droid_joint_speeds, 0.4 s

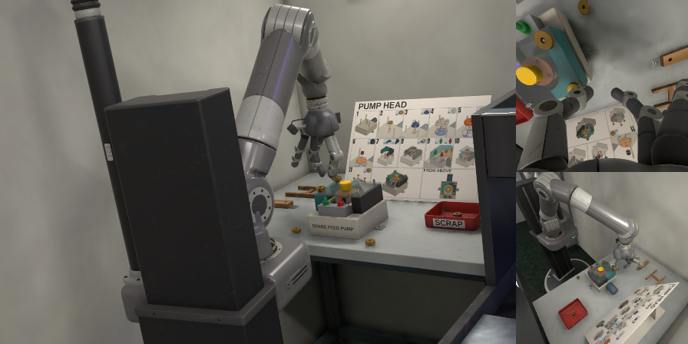R joints 16 35 32 85 -42 77 -57, 662 68 130, 0 0 -100, 58 82 0, 30, tips 0 -27 175, 30 123 159, 0 27 178, -30 122 159. Torso joints 655. Camera -987 -660 597, 84 48 -24, 46 -87 -16

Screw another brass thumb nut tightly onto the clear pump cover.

[0.17, -0.03, 0.06, 0.07, -0.01, -0.03, -0.08, 0.79, 0.000, 0.000, 0.000, 0.000, 0.000, 0.000, 0.000, 0.000, 0.000, 0.000, 0.000, 0.000, 0.001]
